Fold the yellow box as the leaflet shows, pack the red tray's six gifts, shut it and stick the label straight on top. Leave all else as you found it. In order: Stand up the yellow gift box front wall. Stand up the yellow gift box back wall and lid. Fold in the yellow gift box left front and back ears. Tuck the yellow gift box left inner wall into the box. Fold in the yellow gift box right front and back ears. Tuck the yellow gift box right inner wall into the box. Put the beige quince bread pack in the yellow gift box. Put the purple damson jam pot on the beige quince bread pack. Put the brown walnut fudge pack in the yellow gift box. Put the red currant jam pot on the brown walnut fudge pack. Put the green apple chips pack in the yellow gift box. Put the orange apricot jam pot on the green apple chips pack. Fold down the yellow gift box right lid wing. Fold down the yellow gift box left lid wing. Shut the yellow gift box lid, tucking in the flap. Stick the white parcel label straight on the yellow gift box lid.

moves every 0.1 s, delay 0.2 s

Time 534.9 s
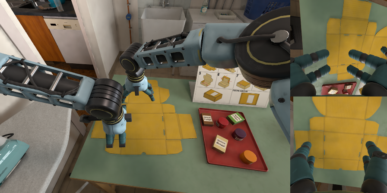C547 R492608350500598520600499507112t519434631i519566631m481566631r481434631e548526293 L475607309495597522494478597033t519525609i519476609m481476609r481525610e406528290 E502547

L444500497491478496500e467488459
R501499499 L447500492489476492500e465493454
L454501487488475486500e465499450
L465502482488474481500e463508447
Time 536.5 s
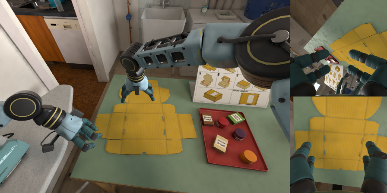C547 R492608350500598520600499507112t519434631i519566631m481566631r481434631e548526294 L462608301562578497446546571033t519525609i519476609m481476609r481525610e374560249 E502547

L554495491513520510500e531512563
L548497490515521513500e535498564
L540499490518520516500e538485561
L532501492520519519500e539476557
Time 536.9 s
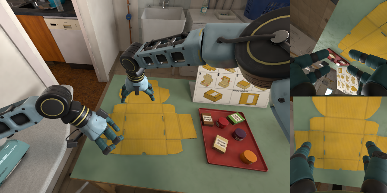C547 R492608350500598520600499507112t519434631i519566631m481566631r481434631e548526293 L480607299558581492460537584033t519525609i519476609m481476609r481525610e382571267 E502547

L524503496521517521500e539468551
L516504500522515522500e539462544
L508504504523513522500e538458536
L502504508523511521500e536455528
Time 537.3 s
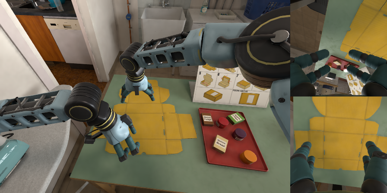C547 R492608350500598520600499507112t519434631i519566631m481566631r481434631e548526293 L491607297540592498475513596033t519525609i519476609m481476609r481525610e394565285 E502547

L497502511522509520500e533455521
L494501514521507518500e529459515
L492499515519505517500e527463511
L492498514517504514500e522468507
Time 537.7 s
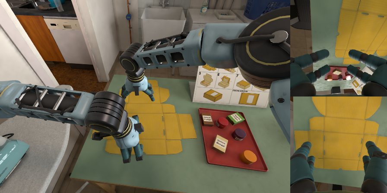C547 R492608350500598520600499507112t519434631i519566631m481566631r481434631e548526293 L492609299519596518489484598033t519525609i519475609m481476609r481525610e406552296 E502547

L492497512514502512500e519472504
L494497510511502509500e514479502
L496497507507501506500e509487501
Le505493500
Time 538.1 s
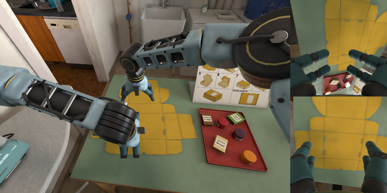C547 R492608350500598520600499507112t519434631i519566631m481566631r481434631e547526293 L489609305505593536498464593033t519525609i519475609m481476609r481525610e413541298 E502547

hold
hold
hold
hold
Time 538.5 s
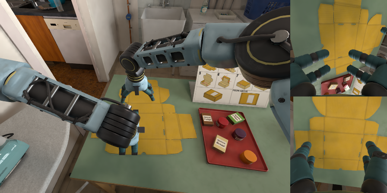C547 R492608350500598520600499507112t519434631i519566631m481566631r481434631e548526293 L488608307501591542501458591033t519525609i519476609m481476609r481525610e416537299 E502547

R501500499 L501501499
R501505499e499507501 L501505499e500506500
R501512499e499514501 L500513499e500513500
R500521499e499522501 L500521498e500521500
R500529499e499528502 L500529499e501527501
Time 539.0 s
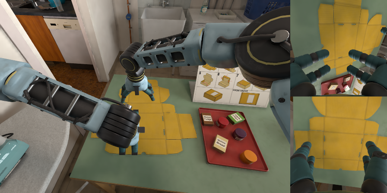C547 R492608350500598520600499507112t519434631i519566631m481566631r481434631e548525293 L488608307501591542501458591033t519525609i519476609m481476609r481525610e416537299 E502547

R500530499e499529502 L501530499e501528501
R501528499e499528501 L501528499501500500500e501528501
R501526499e500528501 L501526499e500527500
R501526498e500528500 L501526498e500527500
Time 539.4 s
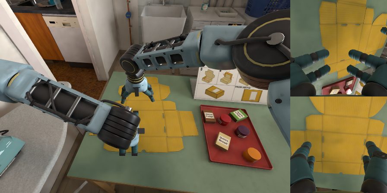C547 R492610350500598520600499507112t519434631i519566631m481566631r481434631e547526294 L488610307501591542501458591033t519525609i519476609m481476609r481525610e416537299 E502547

R501526498e500529500 L501526499e500528500
R501528499e500530500 L500528499e500529500
R501528499e500530501 L500528499e499529500
R501527499e500529501 L500527499e499528500
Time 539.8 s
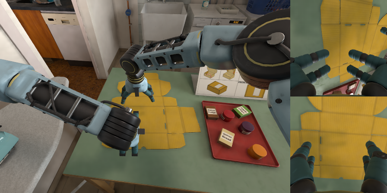C547 R492610350500598520600499507112t519434631i519566631m481566631r481434631e547525294 L488610307501591542501458591033t519525609i519476609m481476609r481525610e416537299 E502547

R500525499e500528501 L501526499e500527500
R500524499e500527500 L501524499e500525500
R501520499e500525499 L501520499e499523499
R501513499e500519499 L500513499e498517498
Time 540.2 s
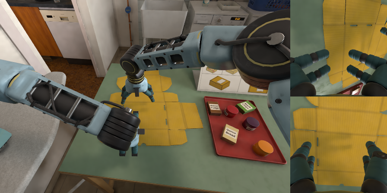C547 R492610350500598520600499507112t519434631i519566631m481566631r481434631e547526294 L488610307501591542501458591033t519525609i519476609m481476609r481525610e416537299 E502547

Re500511499
hold
hold
hold
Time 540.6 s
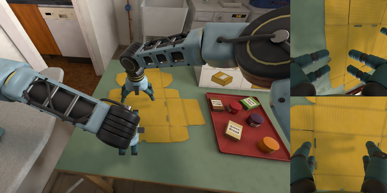C547 R492608350500598520600499507112t519434631i519566631m481566631r481434631e548525293 L487608307501591542501458591033t519525609i519476609m481476609r481525610e416537299 E502547

R500518499e501514506 L501521500
R500532499501499499500e499524510 L501539501
R500537499e499527510 L501544502
R500530499e501523508 L501534502
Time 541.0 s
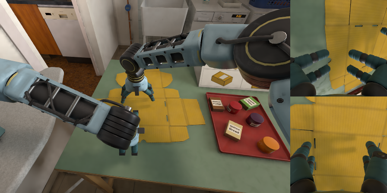C547 R492610350500598520600499507112t519434631i519566631m481566631r481434631e548526294 L488611307501591542501458591033t519525609i519476609m481476609r481525610e416538299 E502547

R500522498 L500522502500500500500
R500517498 L500513502
R501513498 L501508504
R500512498 L500504507
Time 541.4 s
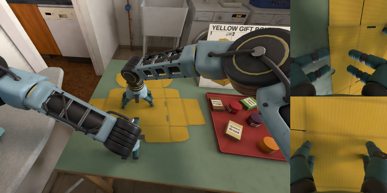C547 R492619350500598521600498508112t519434631i519566631m481566631r481434631e548533296 L488622308500591542501458591033t519525609i519476609m481476609r481525610e418544301 E502547

L499502510
R500512498500500498500r500502501 L499501511
L500498509i500499501m500499501
L500495508i500499501m500499501
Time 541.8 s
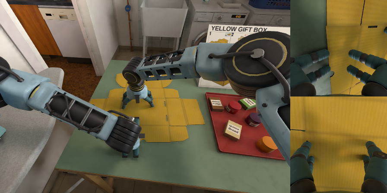C547 R492620351499598521600500508112t519434631i519566631m481567631r481433630e548535298 L488623311500591542501458591033t519525609i519476609m481476609r481525610e418545302 E502547

L500491508
L500487508
Rm500499501r500503502 L500483509
L500481511i500503498m500502498
